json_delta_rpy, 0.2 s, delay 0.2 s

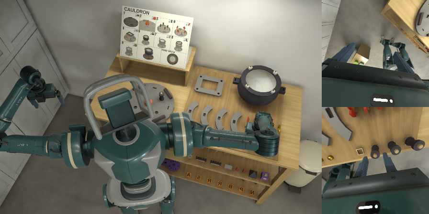R 149 -616 104, -1 1 -100, -39 -92 0, 43. L 299 364 403, 0 0 -100, 0 -100 0, 110. Base. Camera -483 -111 1469, 55 -3 -84, -10 -99 -4

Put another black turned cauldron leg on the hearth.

{"right": {"position": {"x": -0.1, "y": 0.9, "z": -11.1}, "rotation": {"roll": -0.1, "pitch": -0.5, "yaw": 0.5}}}
